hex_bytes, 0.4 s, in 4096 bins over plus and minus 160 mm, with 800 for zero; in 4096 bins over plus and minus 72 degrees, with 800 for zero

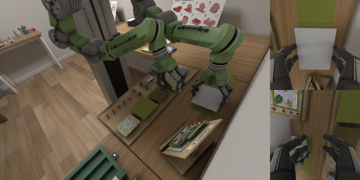R 97 402 417, 27 91 -31, -71 40 57, 44, tips 18 -30 146, 18 30 146, -18 30 146, -18 -30 146. L 247 460 401, 0 100 0, 76 0 -65, 100, tips 18 58 147, 18 -58 147, -18 -58 147, -18 59 147. Base. Camera 1312, -12 67 73, 98 18 0

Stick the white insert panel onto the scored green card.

7FC7FF801800800800A4B8008008008008008008008008008008008008898159728008008003CF800800800800800800800800800800800800800800800
